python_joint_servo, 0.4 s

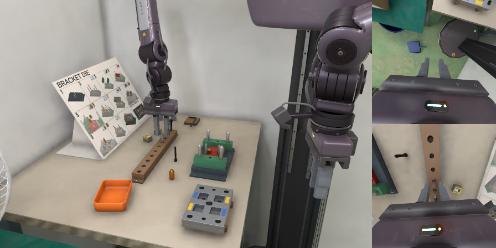R joints 11 93 -94 109 -7 -16 69, 103 -445 65, 0 1 -100, 38 -92 -1, 22. L joints 87 38 -124 124 -60 -22 112, 299 138 186, 1 0 -100, -86 -50 0, 24. Torso joints 908. Camera 841 251 531, -72 -57 -39, -62 79 -1
right.servo_j([0.194, 1.624, -1.649, 1.906, -0.120, -0.276, 1.207])
right.gripper.move(0.022)
left.servo_j([1.514, 0.655, -2.161, 2.162, -1.049, -0.379, 1.948])
left.gripper.move(0.024)
torso.move(0.908)

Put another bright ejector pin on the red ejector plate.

right.servo_j([0.191, 1.603, -1.649, 1.884, -0.119, -0.274, 1.208])
right.gripper.move(0.000)
